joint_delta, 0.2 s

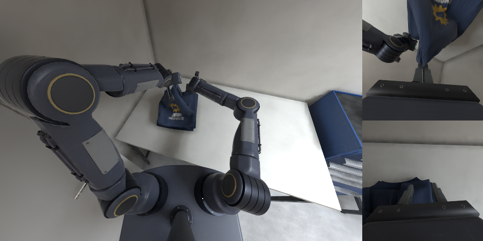R joints 15 83 61 62 -118 61 -117, 743 -98 926, 61 -7 -79, -13 -99 -1, 48. L joints -42 29 -23 100 -36 17 -127, 583 39 1138, 68 -19 -70, 2 97 -24, 3. Torso joints 588. Base. Head 0 57. Camera 44 0 1588, 54 0 -84, 0 -100 0

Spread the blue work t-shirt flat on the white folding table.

R489520488471495481499500 L500500500500500500500502 B500500500
